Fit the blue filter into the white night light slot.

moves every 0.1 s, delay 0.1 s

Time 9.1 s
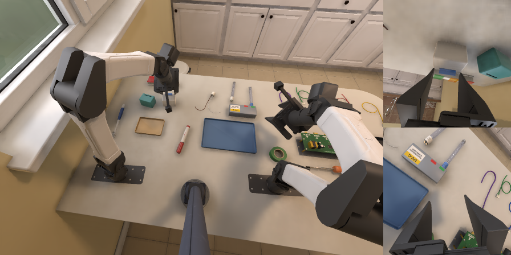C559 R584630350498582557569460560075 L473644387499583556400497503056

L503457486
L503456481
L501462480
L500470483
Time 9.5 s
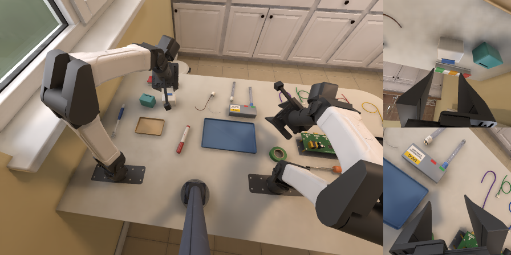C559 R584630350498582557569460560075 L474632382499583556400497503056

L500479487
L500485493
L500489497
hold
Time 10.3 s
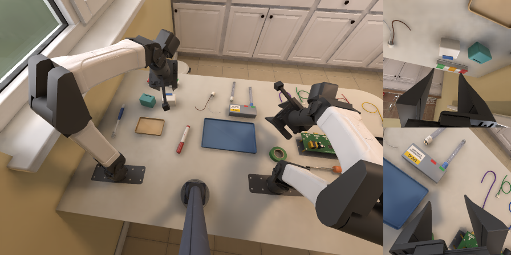C559 R584630350498582557569460560075 L474626376499583556400497503056

hold
hold
hold
hold
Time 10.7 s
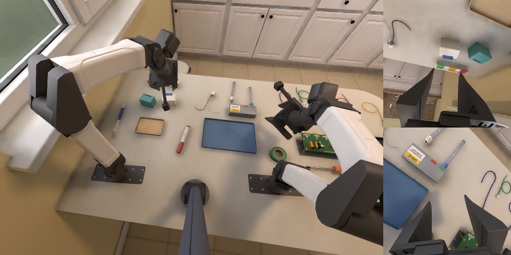C559 R584630350498582557569460560075 L474626376499583556400497503056

done
